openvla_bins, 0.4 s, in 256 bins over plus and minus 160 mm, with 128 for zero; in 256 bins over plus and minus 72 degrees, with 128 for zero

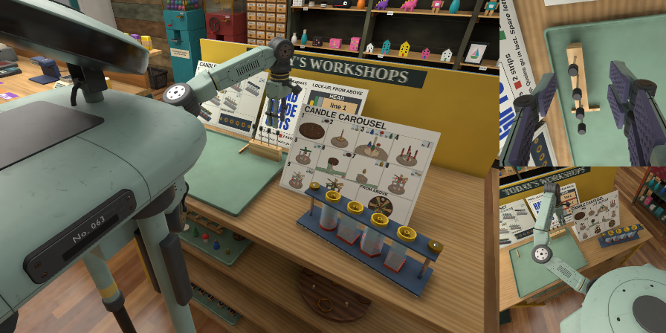R 103 -173 1073, 1 84 55, -63 43 -64, 54. Base. Camera 652, -2 -83 -56

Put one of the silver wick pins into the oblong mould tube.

130 132 141 128 128 128 116 128 128 128
